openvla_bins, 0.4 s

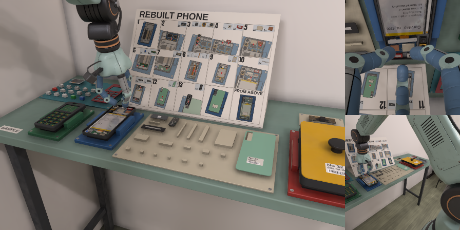R -140 -42 783, 10 81 58, -58 -43 69, 24, tips 0 -20 147, 17 10 146, -17 10 147. Camera 397, -2 -88 -48

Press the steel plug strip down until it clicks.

127 135 132 126 115 122 44 128 128 128 128 128 128 128 128 128
